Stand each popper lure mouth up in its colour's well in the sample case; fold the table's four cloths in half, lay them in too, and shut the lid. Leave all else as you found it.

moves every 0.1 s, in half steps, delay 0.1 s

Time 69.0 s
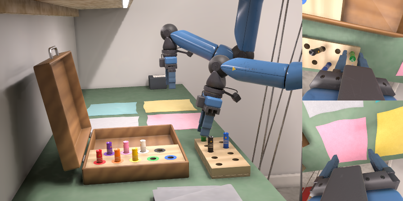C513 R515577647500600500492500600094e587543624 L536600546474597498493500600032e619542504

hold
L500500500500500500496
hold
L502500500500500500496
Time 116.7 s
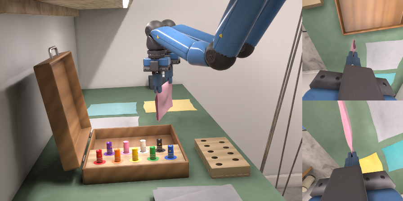C513 R512572640499600498405500531003e585532612 L497572593500600501405500530002e548532534

R491496445498526500500 L446496463500528500500
R489496443498528500500 L446496463500526500500
R489496443498528500500 L446496465500526502500
R489496443498528502500 L448496465498528502500
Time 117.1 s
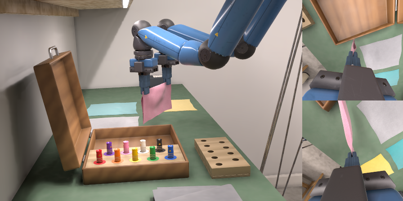C513 R510571628499600498413500550003e585533608 L485571585500600501413500549002e543530532

R491498443498528502500 L451496470498530500500
R495498444498528500500 L455498474500528500500
R499498446498528500500 L459498476500528500500
R499500446498528502500 L461498478500530500500
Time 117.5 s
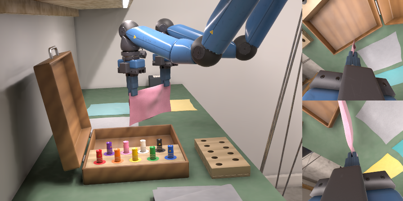C513 R508571615497600497426500567003e585534603 L475571579500600500426500567002e537527531

R499500444498530502500 L463500480500530500500
R499500444498530502500 L463500482500530502500
R497500444498530502500 L465500482500530502500
R495500442498528500500 L467500484500528500500
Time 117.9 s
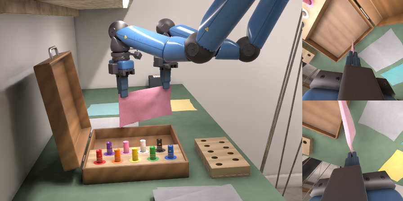C513 R507571603495600497443500582003e586535599 L466571575500600500443500582002e532525531

R495500442500528500500 L467498484500528500500
R493500442500530502500 L469500484500530500500
R491500439498530502500 L469500486500530502500
R491500439498530502500 L471500487500530502500
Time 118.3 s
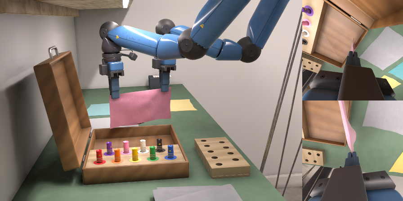C513 R505571590494600498463500593003e586534594 L459571572500600500463500593002e527521530

R489500439498530502500 L473498487500530500500
R487500439500528502500 L475498487500528500500
R487504443500526502500 L477504487500526500500
R490508449498524502500 L481510489500524500500
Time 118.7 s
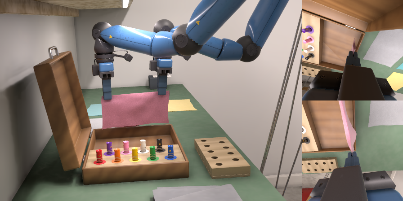C513 R502572577492600499484500599003e583533589 L453572569500600500484500599002e523518530

R492518462498516502500 L488518491500516500500
R497528476500508500500 L494526492500510502500
R501534488500504500500 L498532494
R500532492 L500534494
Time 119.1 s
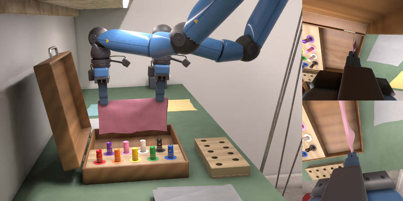C513 R501577571492600500493500600003e583533587 L451577567500600500493500600002e522518529

R502524496 L500524496
R500514498 L500514496
R500508500 L500506498
hold
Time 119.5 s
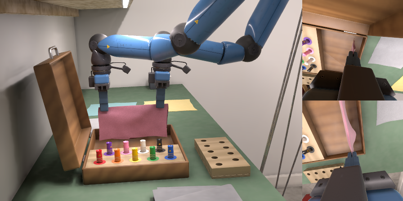C513 R501581570492600499492500600003e584533587 L451581566500600500493500600002e522518529

R502498500
hold
hold
hold
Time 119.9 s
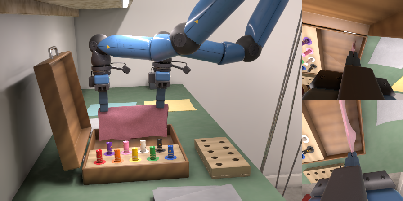C513 R501581570491600499492500600003e584533587 L451581566500600500492500600002e522518529

hold
hold
hold
hold
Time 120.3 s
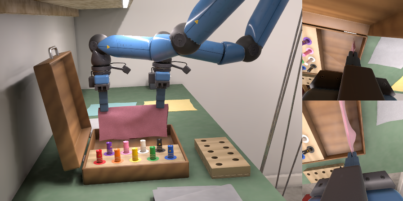C513 R501581570491600499492500600003e584533587 L451581566500600500492500600002e522518529

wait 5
R500502498 L500502500
R500506494 L502504496
R502510490 L502510492
R503514488 L501514486
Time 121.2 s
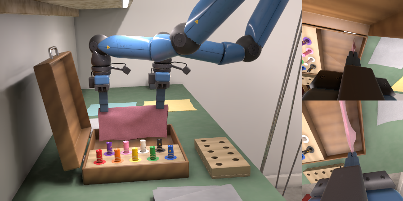C513 R501582569491600499492500600003e584533587 L452582566500600500492500600002e523519529

R503518484 L501518482
R503518480 L503518480
R503518476 L503520476
R503520472 L501520472
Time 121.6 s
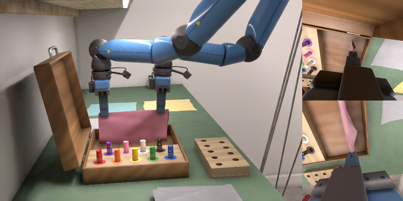C513 R502586566492600499492500600003e584533585 L452586562500600500492500600002e524521526

R503522470 L503522470
R503524470 L503524470
R503526470 L501526470
R504528468 L503528470
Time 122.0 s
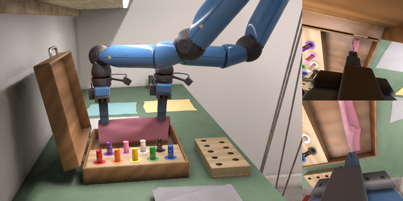C513 R502591559492600500493500600003e583532582 L452591555500600500492500600002e525523523

R504528468 L504528468
R504526468 L504528468
R504526468 L504528468
R504528468 L504528468
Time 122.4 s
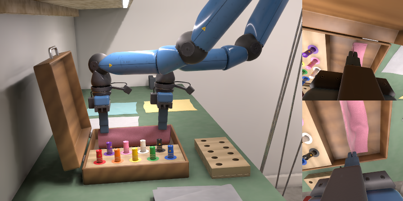C513 R502598552492600500492500600003e582531579 L453598548500600500492500600002e526525519

R504528468 L504528468
R503526470 L503528470
R503524472 L503524472
R503522476 L501522476
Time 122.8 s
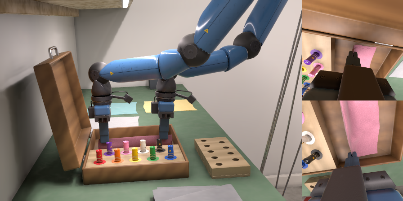C513 R503604545492600500492500600003e580528576 L453604542500600500493500600002e527526516

R503518480 L501520480
R503516484 L503514484
R503510488 L503510488
R500506492 L500506492
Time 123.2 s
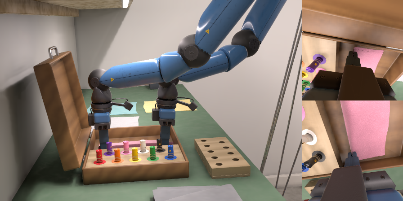C513 R503608541492600500492500600003e578527573 L454608537500600500493500600002e527527515

hold
hold
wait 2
R502500500500500500520 L500500500500500498520
hold
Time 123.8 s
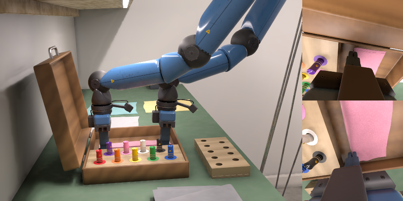C513 R503609540491600499492500600003e577526573 L454609537500600500492500600002e527526515

L500498500500500500500
hold
hold
hold
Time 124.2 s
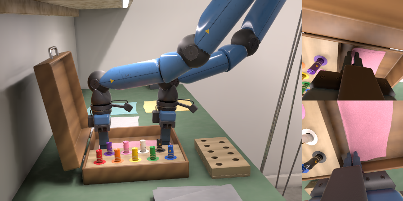C513 R503609540492600499492500600022e578526573 L454609537500600500492500600022e527526515

R500498500
R500494500 L500494500
R500488500 L500488500
R500480498 L502480498
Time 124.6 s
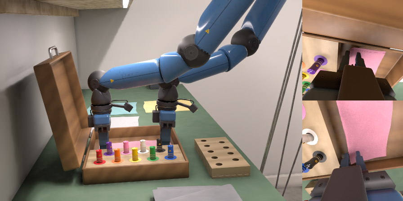C513 R503608540492600499492500600023e578527573 L454608537500600500492500600022e527527515

R500480498 L502474496
R502488498 L502480498
hold
R500500500 L500500500
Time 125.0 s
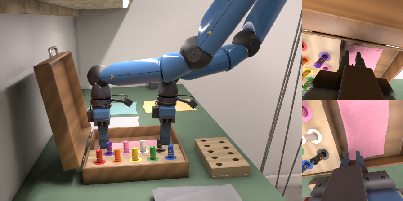C513 R504605540491600499492500600023e579527574 L454604536500600500492500600022e529528514

hold
hold
hold
R500490506 L500494504
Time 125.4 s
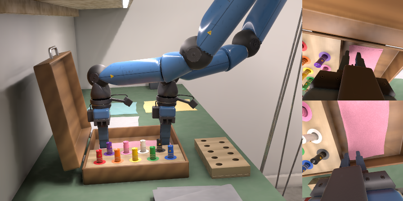C513 R503605540492600499492500600023e579527574 L454604536500600500492500600022e528528514

R499480512500500502500 L500488510
R501472520500498502500 L499478516500498502500
R503468526500496502500 L499468522500496500500
R500462532500496504500 L501462526500496500500
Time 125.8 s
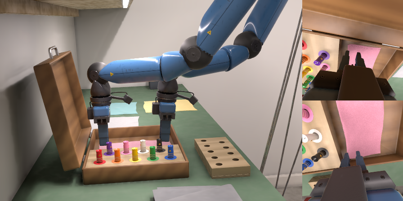C513 R503600543490600499491500600023e582530577 L454600539500600500491500600022e529527515

R502462538500494504504 L501460528500494500504
R504466550500490502500 L506466532500490500500
R507472564500484500507 L512472537500484500507
R510480579500478498500 L518480539500478500500
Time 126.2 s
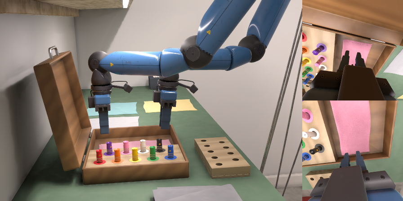C513 R504592553488599498485500599030e587534583 L454592546500600500485500599029e530527518

R510484589502474496503 L522484543500474500504
R510486591502474496500 L526486545500474500500
R510486589502474498504 L526484545500474500503
R508486588502474498500 L528486545500472498500
